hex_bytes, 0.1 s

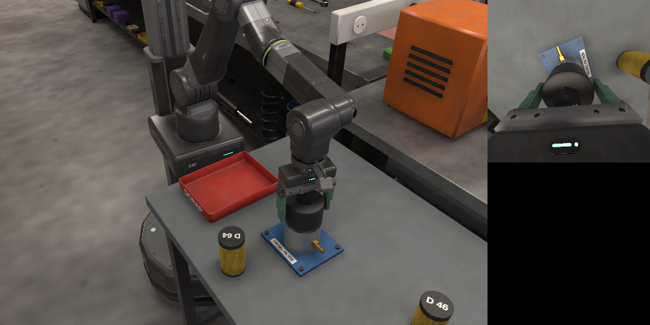R 118 659 668, 0 100 0, -95 0 -31, 96. Base. Camera 1592, -1 62 79, 100 2 0

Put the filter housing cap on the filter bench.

8017FF80E80080287021A800800800
